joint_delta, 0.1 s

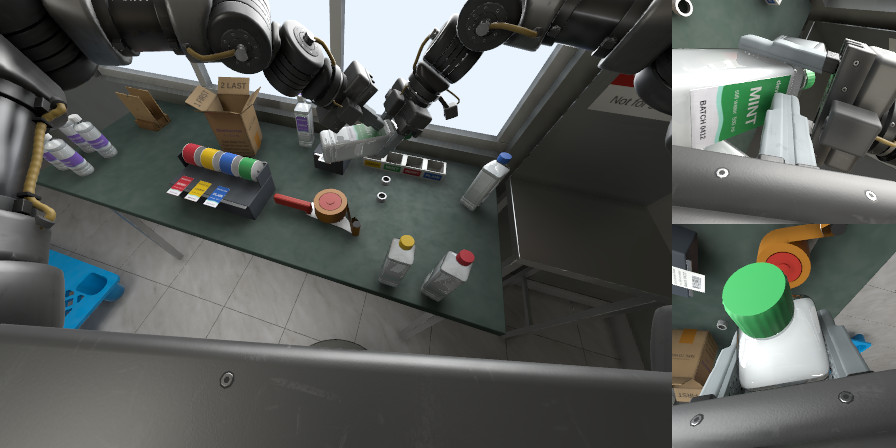R joints 109 22 -101 86 -60 27 57, 590 -67 1085, 1 45 -89, -96 -25 -14, 53. L joints 109 22 -101 102 -33 3 9, 577 -54 1142, 28 -72 -64, 6 -65 76, 0. Torso joints 743. Base. Camera 122 4 1427, 56 4 -83, 6 -100 0

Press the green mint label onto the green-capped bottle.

R500502503501502502501490 L504528502525496501497501 B500500500
